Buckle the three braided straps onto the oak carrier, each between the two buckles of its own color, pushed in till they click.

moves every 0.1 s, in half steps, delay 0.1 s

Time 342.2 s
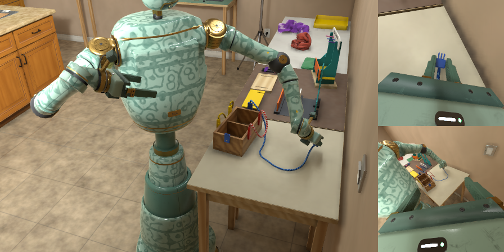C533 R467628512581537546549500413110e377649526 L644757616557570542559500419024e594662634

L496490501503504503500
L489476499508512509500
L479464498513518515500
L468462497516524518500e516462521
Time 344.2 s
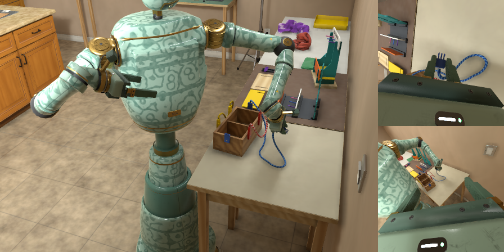C533 R467628512581537546549500413110e377649526 L601734611543579543468558425024e599648641

L442486496519526521500
L442486496519526521500e497498467
L443488497519526521500
L443488497520526522500
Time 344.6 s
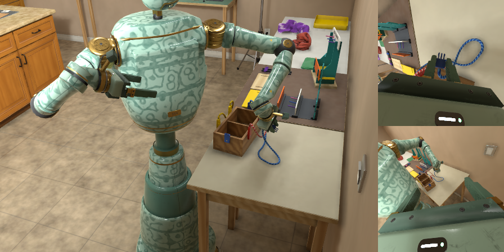C533 R467628512581537546549500413110e377649526 L589731610540580546446561442024e599648636

L442488499520526522500
L442488499519526521500
L442488499519526521500
L442490499520528522500
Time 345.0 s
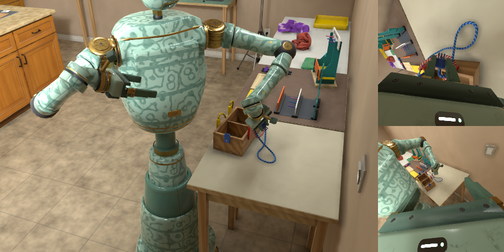C533 R467628512581537546549500413110e377649526 L577729610536579549427557462024e597648629

L442492499520526522500
L442492499519526521500
L443492500517526522500
L443492500517526522500
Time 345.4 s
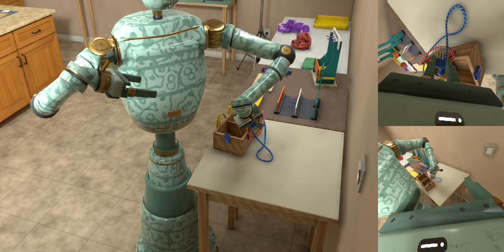C533 R467628512581537546549500413110e377649526 L565727609535577553414549485024e595650621

L445494502519526521500
L445496502520526522500
L446498503520526522500
L446498503519526521500
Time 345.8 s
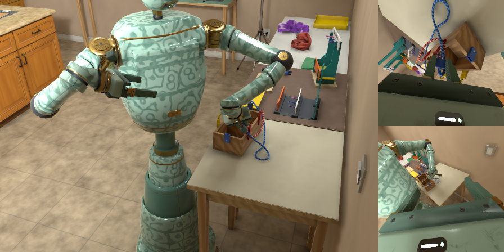C533 R467628512581537546549500413110e377649526 L554726609534575557407535508024e591652612

L449500506517526522500
L452502506517526522500
L454508509520526522500
L457512509519526521500
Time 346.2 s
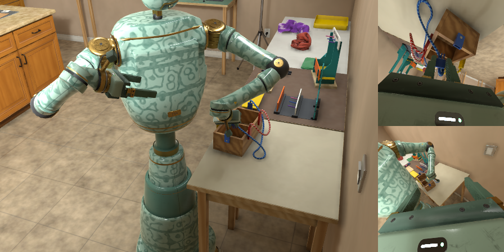C533 R467628512581537546549500413110e377649526 L543726610533572560406518530024e585656604

L468516510515522519500
L481516509511518515500
L491512508507510507500
hold
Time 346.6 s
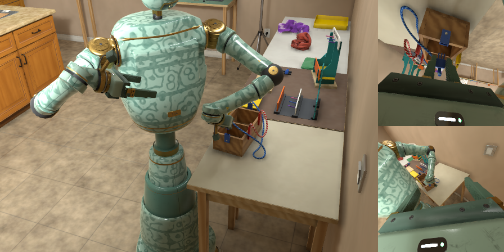C533 R467628512581537546549500413110e377649526 L536729612534570563411501546024e580662601

hold
hold
L500500500
hold
